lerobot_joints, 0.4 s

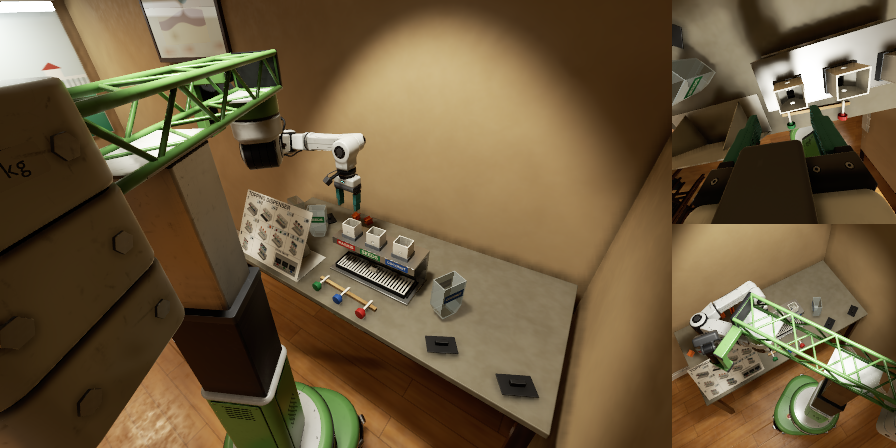R joints -14 75 95 132 -76 -96 -83, 508 -226 301, 1 0 -100, -57 -82 0, 71. Torso joints 595. Base. Camera -498 -367 890, 82 16 -55, 14 -99 -8
{"j1.pos": -13.9, "j2.pos": 75.3, "j3.pos": 94.9, "j4.pos": 132.2, "j5.pos": -75.5, "j6.pos": -96.5, "j7.pos": -83.5, "grip.pos": 76, "t1.pos": 595.1, "forward.pos": 0.0, "left.pos": 0.0, "turn_left.pos": 0.0}

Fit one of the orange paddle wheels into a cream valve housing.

{"j1.pos": -33.4, "j2.pos": 80.1, "j3.pos": 96.3, "j4.pos": 131.0, "j5.pos": -78.4, "j6.pos": -92.0, "j7.pos": -55.1, "grip.pos": 76, "t1.pos": 595.6, "forward.pos": -0.1, "left.pos": 0.0, "turn_left.pos": 0.0}
